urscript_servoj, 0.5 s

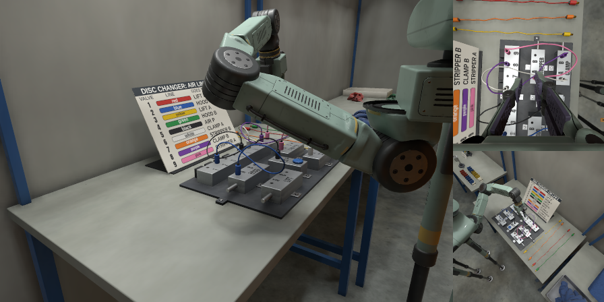R joints -22 114 63 102 56 89 9, 548 -325 220, -6 -33 -94, -98 19 0, 24. Torso joints 604. Base. Camera 314 637 362, 38 -87 -31, -92 -39 -2
servoj([-0.3897, 1.9842, 1.1044, 1.7875, 0.9820, 1.5498, 0.1643])
rq_move(204)
set_torso([0.604])
set_base([0.000, 0.000, 0.0000])

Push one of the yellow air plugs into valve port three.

servoj([-0.3889, 1.9850, 1.1049, 1.7875, 0.9821, 1.5499, 0.1636])
set_base([-0.040, -0.072, 0.0383])
